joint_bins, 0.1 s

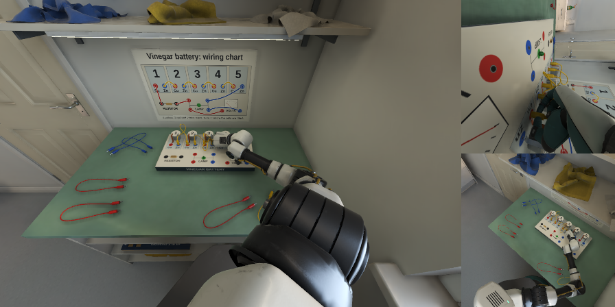R joints -3 49 93 37 -30 -48, 504 -544 897, 49 -57 -66, 77 64 1, 1, tips 16 36 106, 18 57 109, 7 45 63, -10 43 56, -22 42 51. Torso joints 380. Base. Head -50 45. Camera 49 -67 1484, 44 -54 -72, -77 -64 1

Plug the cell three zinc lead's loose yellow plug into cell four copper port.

127 130 130 128 127 131 0 127 127 129 127 129 129 128 128 128 128 128 128 128 128 128 128 128 128 128 128 128
